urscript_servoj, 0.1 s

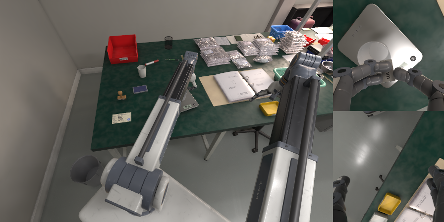R joints -8 103 218 0 -103 -68, 668 -87 280, 0 0 -100, 25 97 0, 126, tips 0 -75 146, 12 74 147, -12 74 147. L joints 16 89 232 0 -85 84, 696 357 131, 7 3 -100, 17 -99 -1, 8, tips 0 15 130, 12 -4 130, -12 -16 131. Torso joints 635. Camera 23 44 838, 49 35 -79, 58 -81 0
servoj([-0.1326, 1.7940, 0.218, 0.0010, -1.7948, -1.1861]) # right
rq_move(0) # right
set_thumb([0.000, -0.075, 0.146]) # right
set_index([0.012, 0.074, 0.147]) # right
set_middle([-0.012, 0.074, 0.147]) # right
servoj([0.2808, 1.5575, 0.232, -0.0048, -1.4780, 1.4585]) # left
rq_move(239) # left
set_thumb([0.000, 0.015, 0.130]) # left
set_index([0.012, -0.004, 0.130]) # left
set_middle([-0.012, -0.016, 0.131]) # left
set_torso([0.635])

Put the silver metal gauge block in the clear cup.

servoj([0.3271, 1.5494, 0.257, 0.0019, -1.5427, 1.4207]) # left
rq_move(255) # left
set_thumb([0.000, 0.012, 0.128]) # left
set_middle([-0.012, -0.012, 0.129]) # left
